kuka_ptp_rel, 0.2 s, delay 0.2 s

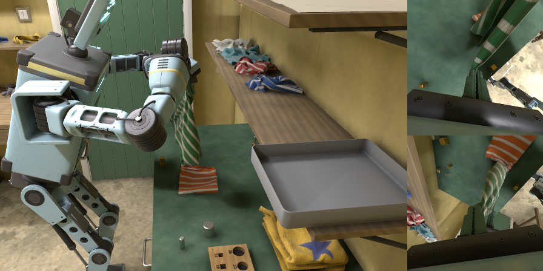R joints 110 33 -58 107 -90 91 129, 489 -75 1173, 26 43 -86, -76 -46 -46, 2. L joints 100 49 -77 131 -104 72 32, 413 103 997, 23 -40 -89, -78 -62 8, 2. Torso joints 449. Base. Camera 415 -1223 1600, 9 88 -47, 99 -11 0

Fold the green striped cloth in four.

R: PTP_REL {A1 1.08, A2 -2.21, A3 -1.71, A4 -1.09, A5 -0.59, A6 -0.95, A7 1.31}
R: GRIP(1.2)
L: PTP_REL {A1 -0.56, A2 3.22, A3 0.56, A4 0.42, A5 1.36, A6 -0.81, A7 -2.83}
L: GRIP(0.5)
SET_base({forward 0.0, left -15.4, turn_left 0.00})
